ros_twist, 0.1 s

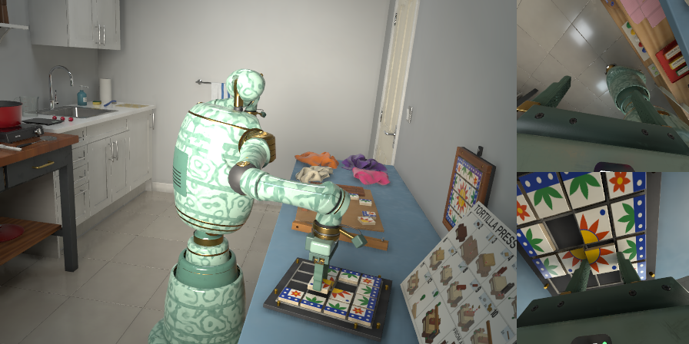R 13 -771 52, -1 0 -100, -75 -66 1, 49. L 320 339 166, 0 0 -100, 0 -100 0, 110. Base. Camera -559 -1510 569, 44 86 -26, 90 -44 7

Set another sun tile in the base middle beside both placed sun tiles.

right_twist: {linear: {x: 0.002, y: -0.005, z: -0.048}, angular: {x: -0.03, y: -0.05, z: 0.00}}
right_gripper: {position: 0.039}
left_twist: {linear: {x: 0.000, y: 0.000, z: 0.000}, angular: {x: 0.00, y: 0.00, z: 0.00}}
left_gripper: {position: 0.110}
cmd_vel: {linear: {x: 0.000, y: 0.000}, angular: {z: 0.00}}
